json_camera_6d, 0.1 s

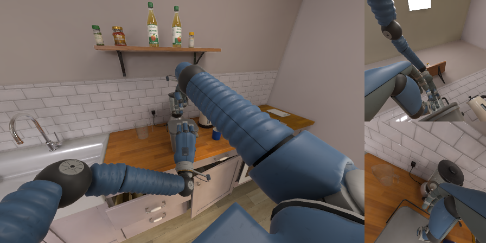R -17 -81 976, 8 99 12, -19 -10 98, 66, tips 27 29 198, 42 121 200, 11 121 199, -18 65 107. L 35 69 765, -1 -31 95, 1 95 31, 44, tips 26 -40 198, 37 -109 200, 7 -110 199, -22 -111 194. Camera 675, 0 -88 -47
{"right": {"position": [-0.017, -0.081, 0.976], "rotation": [-0.979, 0.099, -0.180, -0.190, -0.103, 0.976], "gripper": 0.066, "thumb": [0.027, 0.029, 0.198], "index": [0.042, 0.121, 0.200], "middle": [0.011, 0.121, 0.199], "ring": [-0.018, 0.065, 0.107]}, "left": {"position": [0.035, 0.069, 0.765], "rotation": [1.000, -0.009, 0.006, 0.006, 0.950, 0.313], "gripper": 0.044, "thumb": [0.026, -0.040, 0.198], "index": [0.037, -0.109, 0.200], "middle": [0.007, -0.110, 0.199], "ring": [-0.022, -0.111, 0.194]}}

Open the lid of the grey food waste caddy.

{"right": {"position": [-0.017, -0.081, 0.976], "rotation": [-0.979, 0.099, -0.181, -0.191, -0.103, 0.976], "gripper": 0.065, "thumb": [0.027, 0.029, 0.198], "index": [0.041, 0.121, 0.199], "middle": [0.011, 0.121, 0.199], "ring": [-0.018, 0.065, 0.107]}, "left": {"position": [0.032, 0.091, 0.799], "rotation": [1.000, 0.007, -0.001, -0.006, 0.946, 0.325], "gripper": 0.044, "thumb": [0.026, -0.040, 0.198], "index": [0.037, -0.109, 0.200], "middle": [0.007, -0.109, 0.199], "ring": [-0.022, -0.112, 0.194]}}
